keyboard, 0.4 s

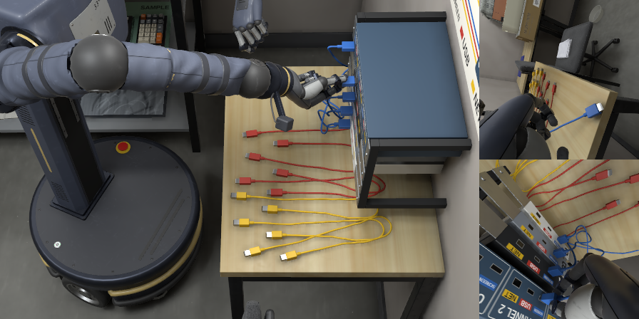R 175 1150 939, 93 -1 37, -5 99 14, 0, tips 13 37 124, 16 56 126, 7 45 63, -10 43 56, -22 42 51. L 14 1314 1199, 47 86 -18, 38 -1 93, 19, tips 17 -23 106, 17 -71 107, 6 -43 74, -10 -40 66, -22 -39 60. Camera 1394, -2 84 55, 100 3 0

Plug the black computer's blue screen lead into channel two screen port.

R> d11 r2 s1 i3
